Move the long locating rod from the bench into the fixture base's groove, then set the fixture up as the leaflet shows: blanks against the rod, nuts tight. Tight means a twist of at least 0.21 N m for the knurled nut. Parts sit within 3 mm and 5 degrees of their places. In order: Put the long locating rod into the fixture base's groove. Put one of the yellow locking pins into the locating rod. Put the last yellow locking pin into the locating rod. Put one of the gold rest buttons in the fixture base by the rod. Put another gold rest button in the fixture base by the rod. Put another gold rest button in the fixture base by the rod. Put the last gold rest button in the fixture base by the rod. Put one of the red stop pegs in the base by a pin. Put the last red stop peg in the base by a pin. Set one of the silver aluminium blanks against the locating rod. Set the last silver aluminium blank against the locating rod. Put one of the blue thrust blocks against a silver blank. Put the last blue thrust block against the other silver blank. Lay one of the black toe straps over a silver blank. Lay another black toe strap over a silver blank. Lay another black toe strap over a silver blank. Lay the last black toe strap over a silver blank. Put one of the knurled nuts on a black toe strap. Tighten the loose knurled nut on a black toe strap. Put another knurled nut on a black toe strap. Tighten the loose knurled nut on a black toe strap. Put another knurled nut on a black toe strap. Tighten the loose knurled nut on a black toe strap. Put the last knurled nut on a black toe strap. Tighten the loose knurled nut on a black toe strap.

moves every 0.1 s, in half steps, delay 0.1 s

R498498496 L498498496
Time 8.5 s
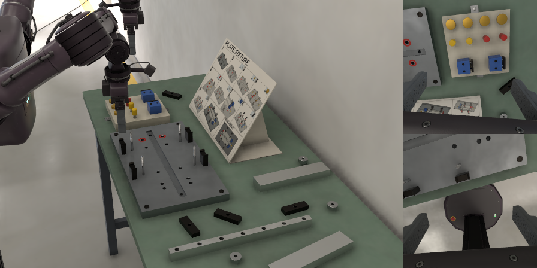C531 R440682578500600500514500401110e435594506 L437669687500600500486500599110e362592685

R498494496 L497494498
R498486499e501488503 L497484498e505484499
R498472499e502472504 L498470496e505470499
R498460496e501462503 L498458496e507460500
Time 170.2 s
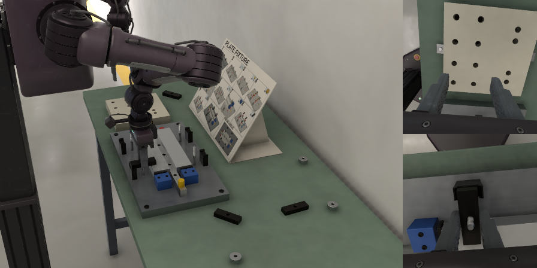C531 R452722585500600500467500594024e496620534 L427700689500600500594500533053e359602696

hold
R499502497500500500512
hold
hold
hold
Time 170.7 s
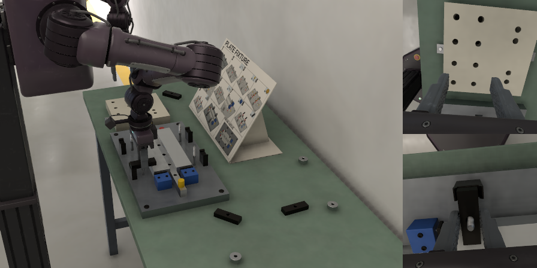C531 R452723585500600500467500594033e495621534 L426700689500600500594500533053e359602696

hold
hold
R497488498
R497472498
R507454492500502500510
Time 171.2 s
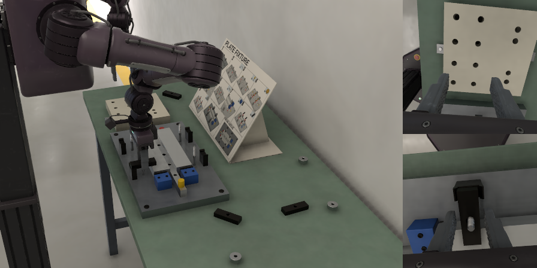C531 R452721585500600500467500594036e496620534 L427700689500600500594500533053e359602696

R518438485500504500500
R537448469500514500500
R562480451500526500500e511472427
R581506439500534500500e506480408
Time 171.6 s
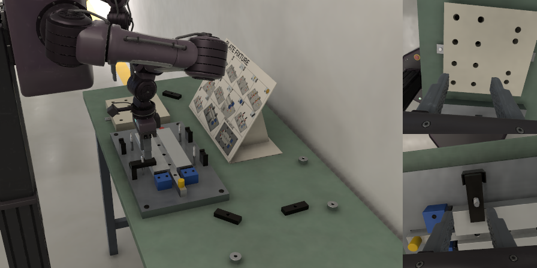C531 R457711582500600500472500596046e498614528 L426700689500600500594500533053e359602696

R586518435500536500500e499484408
R586520435500534500500e491490413
R586520437500534500500
R586520435500536500500
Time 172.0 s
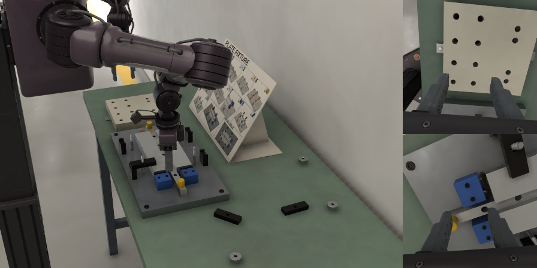C531 R478714567500600500501500600046e497610503 L427700689500600500594500533053e359602696

R586520435500536500500
R586520435500534500500
R587520436500534500500
R586520437498534499500e488496469
